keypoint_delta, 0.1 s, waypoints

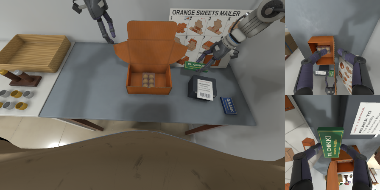R 299 423 386, -34 94 6, -27 -3 -96, 50, tips 0 -37 146, 0 29 146. L -135 294 433, 21 98 -1, 3 0 100, 27, tips 0 22 146, 0 -22 147. Base. Head 3 63. Camera 1338, 0 89 45, 100 0 0

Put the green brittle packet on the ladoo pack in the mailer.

R457490450516500501496500539t500510499i500488497 L500500500499501497501501506i500500500 B500500500
